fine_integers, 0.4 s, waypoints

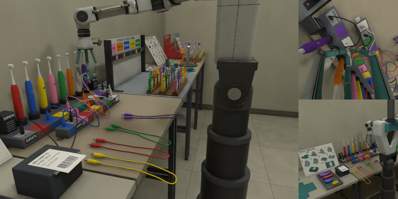R 667 -356 135, 0 0 -100, -49 87 0, 9, tips 0 -12 198, 10 6 199, -8 4 199. Base. Camera 45 644 391, 28 -91 -31, -96 -29 -1
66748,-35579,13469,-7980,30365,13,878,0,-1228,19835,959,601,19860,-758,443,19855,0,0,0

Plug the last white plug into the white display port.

67042,-35503,9072,-7964,30359,16,0,0,-220,19511,-442,-291,19250,624,-354,19249,-16,-7,-3
